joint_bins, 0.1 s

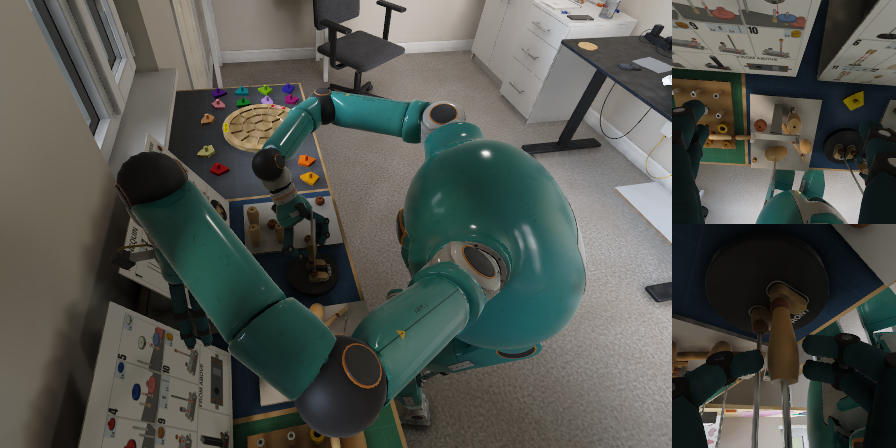R joints 107 43 -68 101 117 -82 -158, 368 37 84, -48 27 -83, -52 -85 2, 28, tips 0 -23 130, 12 22 131, -12 22 130. L joints 144 87 -89 93 -66 106 -31, 499 322 289, 0 0 -100, 36 -93 0, 126, tips 0 75 145, 12 -74 147, -12 -74 147. Torso joints 352. Base. Camera 258 621 822, 7 -68 -73, -99 -14 4

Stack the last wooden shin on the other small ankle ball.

128 130 129 125 129 125 125 59 128 127 128 128 130 128 128 129 128 128 128 128 128 128 128 128 255 128 128 128 128 128 128 128 128 128 128 128 128 128
